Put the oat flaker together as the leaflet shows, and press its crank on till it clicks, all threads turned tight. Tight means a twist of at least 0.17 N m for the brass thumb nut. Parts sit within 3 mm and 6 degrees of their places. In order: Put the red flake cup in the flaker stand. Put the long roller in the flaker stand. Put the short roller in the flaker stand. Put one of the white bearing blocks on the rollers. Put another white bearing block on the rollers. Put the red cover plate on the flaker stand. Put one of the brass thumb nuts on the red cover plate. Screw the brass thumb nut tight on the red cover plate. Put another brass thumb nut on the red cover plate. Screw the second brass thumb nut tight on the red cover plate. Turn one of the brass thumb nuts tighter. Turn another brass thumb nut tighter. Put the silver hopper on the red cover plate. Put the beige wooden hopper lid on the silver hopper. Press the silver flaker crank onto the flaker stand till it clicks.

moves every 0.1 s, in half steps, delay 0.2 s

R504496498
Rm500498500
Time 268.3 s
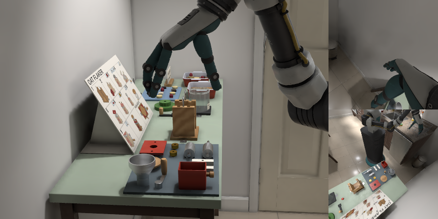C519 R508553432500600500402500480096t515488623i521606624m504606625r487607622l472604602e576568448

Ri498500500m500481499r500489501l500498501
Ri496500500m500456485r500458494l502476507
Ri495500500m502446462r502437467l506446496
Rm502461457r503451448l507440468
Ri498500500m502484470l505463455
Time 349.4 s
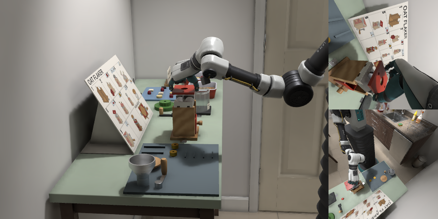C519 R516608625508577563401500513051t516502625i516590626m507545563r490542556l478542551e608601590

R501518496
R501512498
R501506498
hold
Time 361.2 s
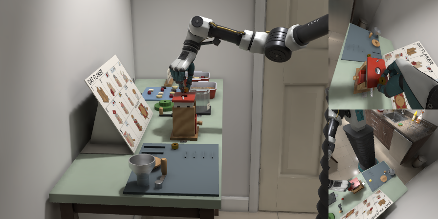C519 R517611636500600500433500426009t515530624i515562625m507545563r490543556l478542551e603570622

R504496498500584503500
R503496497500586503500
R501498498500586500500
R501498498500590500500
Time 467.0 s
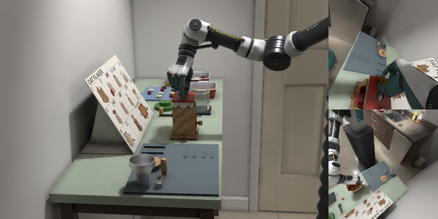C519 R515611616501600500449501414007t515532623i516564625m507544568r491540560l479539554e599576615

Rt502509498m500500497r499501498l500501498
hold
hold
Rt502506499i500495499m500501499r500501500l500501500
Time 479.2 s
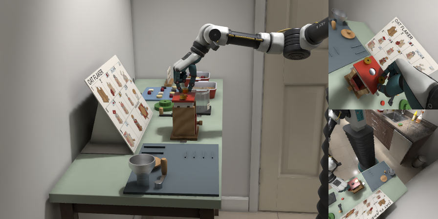C519 R517611636500600500402500480008t515530624i516563626m506543572r490540563l479539557e619571629

R504496498500542500500t503511497m500500497l500500498
R503496500500544500500t505511497m500500497r500500497l500501498
R503496500500544500500
R503496500500542500500t508511497i501487496m500500497r500501497l500501498
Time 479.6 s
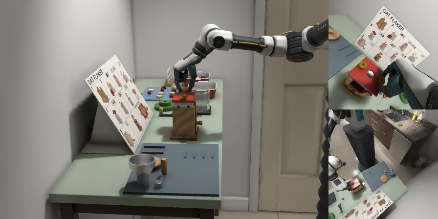C519 R517611636500600500400500504008t511530624i516563626m506544569r490540561l479539555e621573629

R504496495500530500500
R502496494500516500500t506511497i501489497m500500497l500501498
Rm500501498r499501498l500501498
hold
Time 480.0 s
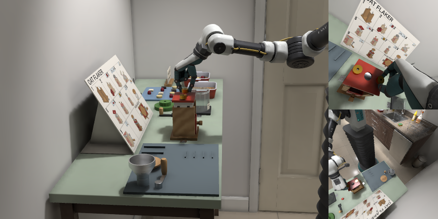C519 R517611637500600500404500529007t513531624i515562626m506544565r491541558l479541552e620578625

R501496493
Rt505506499i501492498m500500499r500501500
Rt501501500i500498500m500499500r500500501
Rt500498500i500501500
Rt501497500i500503500m500500501
Rt501494500i500507499m500500501l500499501
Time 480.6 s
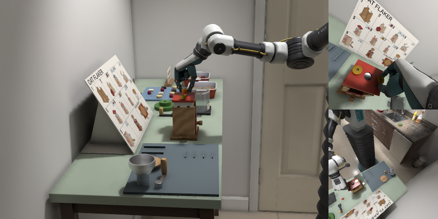C519 R517611637500600500404500529008t512530624i515563626m507544563r490542557l478542551e620579625

Rt503494500m500500502r500499504l501498503
Rt502497500i500503499m500499507l501498505
Rm500499507
Ri500499500m500500506r500500505
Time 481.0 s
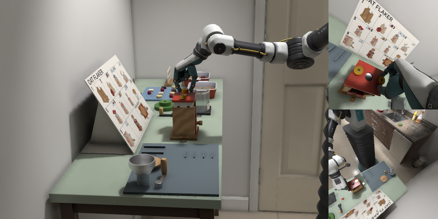C519 R517611636500600500404500529018t514524624i515570625m507544565r490541559l479540553e620579625

Rm500501503l500500502
R501496498503490500500m500500502r500500504
R500496497503460500500t501500500m500500502l500500502
R500498497500430500500l500500502
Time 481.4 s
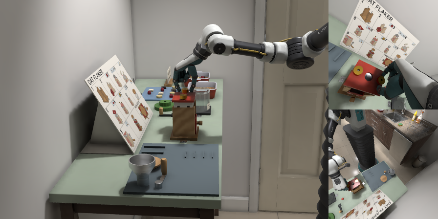C519 R517611636500600500404500529017t514524624i515570625m507543572r490540564l479539557e620579625

R501496498500414500500
R503496500500412500500
R501494498500412500500t500504500i500496500
R500494497499412502500
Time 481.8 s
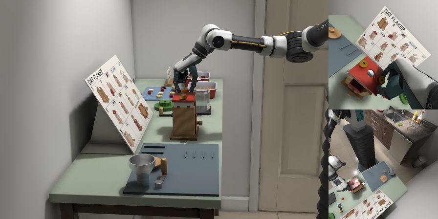C519 R517612636501600501400501491017t515524624i515569625m507543574r490540566l478539559e620573629

R500496497499412502500i500496500
R501496496500424500500t500503500i500501500
R502496491500454500500t500503500
R504496495500482500500t500503500
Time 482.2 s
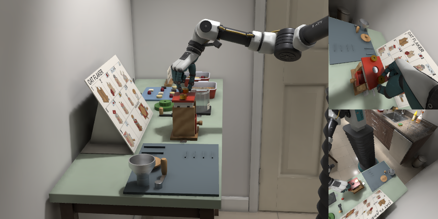C519 R517611637500600501422500437013t515528624i515567625m507543574r490540566l478539559e608571625

Rt500501500i500498500
R504496498500506500500t501504499i501494499m500500499r500500499l501500499
R503496497500520500500t501508498i501490498m500500497r500500497l501500497
R503496497500534500500t501510497i501489497
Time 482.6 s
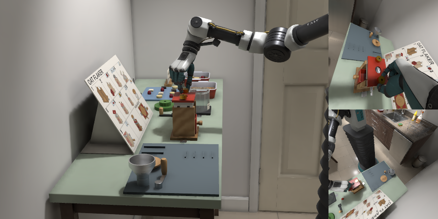C519 R517611636500600500437500422011t515530624i515568625m507543574r490540566l478539559e600569621

R503496497500542500500t501511497m500500497r500500497l501500497
R504494498502542501500t502509498i501492498m500500497r500500497
R504494498502542501500t503505499i500496499m500500497l500500498
R504496495500542500500t504506499i501495499m500500497r500500497l500500498
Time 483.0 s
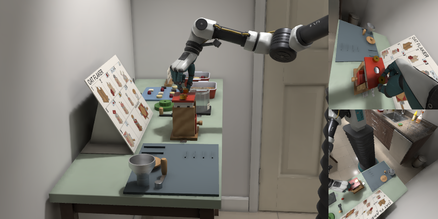C519 R517611636500600500424500435009t513530624i515565625m507543571r490540563l479539556e607571624

R503496497500544500500t505507498i501493498m500500497l500501498
R502496494500538500500t505508498i501492498m500500497r500501497l500501498
Rt505510498i501491498m500500497
Rt505511497r500501498l500501499
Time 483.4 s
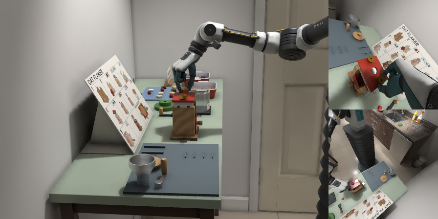C519 R517611637500600500408500460008t513531624i516564625m507543567r490540559l479540553e615571628

R501496498500502500500t503511497m500501498l500501499
Ri501490497r499501499
hold
Rt503512497i501489497r500501499
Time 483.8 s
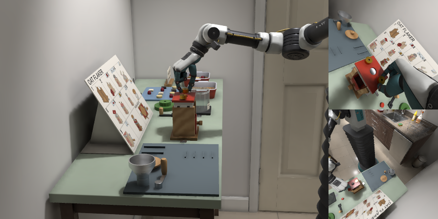C519 R517611636500600500405500469008t515531624i515564625m507544564r490541557l478541551e617571629

R501496496500508500500t504520493i503482494
R501496496500520500500t505523491i504479492
R503496497500530500500t505524491i504479492m500501500r500501500
R501496498502530501500
R500496497502522501500
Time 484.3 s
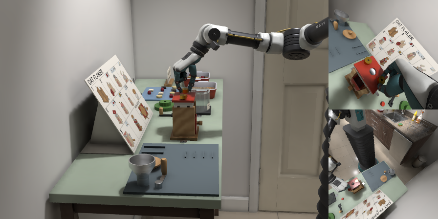C519 R517611636500600500403500477007t514532624i516564625m507544563r490542556l478541551e619571629

hold
hold
R501496498t509524491
hold
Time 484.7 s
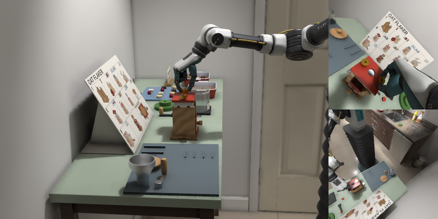C519 R517611636500600500401500489008t512532624i517563625m507545563r490543556l478541551e620572629

hold
R500496497500512500500
R500496497500524500500
R503496497500532500500
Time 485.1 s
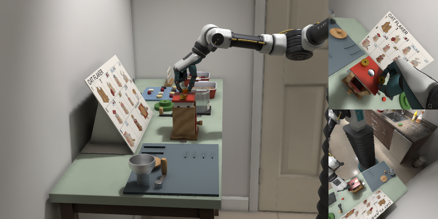C519 R517611636500600500401500489008t513532624i517563625m507545563r490543556l478541551e620572630

R501496498500530500500t510524491r499500499
R501496498500520500500
Rt513523491
hold
